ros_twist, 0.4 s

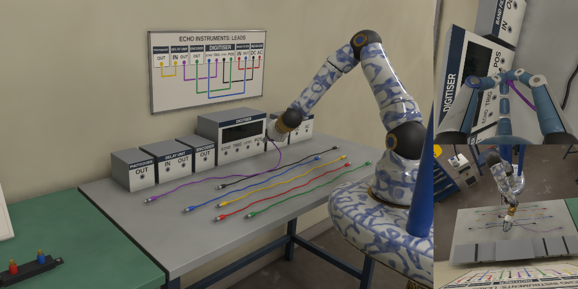R 630 -77 973, 73 -39 -56, -50 25 -83, 5, tips 0 -7 144, 12 3 145, -12 3 145. Base. Camera -330 1025 1435, 72 -61 -33, -64 -77 2

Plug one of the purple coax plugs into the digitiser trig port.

twist: {linear: {x: 0.023, y: 0.132, z: -0.043}, angular: {x: -0.01, y: -0.01, z: 0.69}}
gripper: {position: 0.000}
thumb: {thumb_x: 0.000, thumb_y: 0.000, thumb_z: 0.000}
index: {index_x: 0.000, index_y: 0.000, index_z: 0.000}
middle: {middle_x: 0.003, middle_y: 0.001, middle_z: -0.002}
cmd_vel: {linear: {x: 0.000, y: 0.000}, angular: {z: 0.000}}
